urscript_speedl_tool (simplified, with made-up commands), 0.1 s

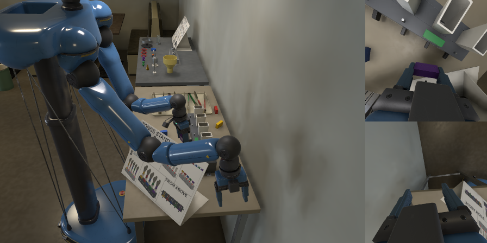R 203 736 570, 19 98 -10, -98 18 -12, 79. L 36 850 1034, 15 99 -2, 42 -8 -90, 57. Base. Camera 992, 2 58 81, 100 -4 0

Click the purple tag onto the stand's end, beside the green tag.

right: speedl(in_tool([0.000, 0.000, 0.000, 0.00, 0.00, 0.00]), a=5)
right: rq_move(41)
left: speedl(in_tool([0.083, 0.187, 0.036, 0.13, -0.21, 0.59]), a=5)
left: rq_move(127)
set_base([0.000, 0.000, 0.00])
